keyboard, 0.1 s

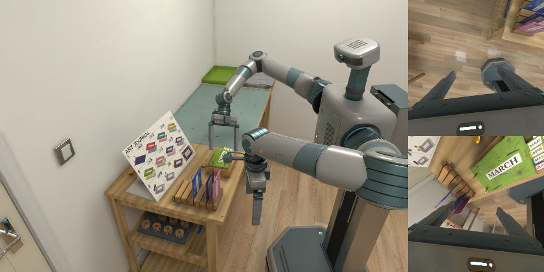R 65 839 1169, -5 74 -67, 90 32 29, 128. L 132 724 677, 0 100 0, -1 0 100, 128. Base. Camera 1013, -2 55 84, 100 4 0

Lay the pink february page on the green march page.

R> a3 r5 s12 i3 q3 j1
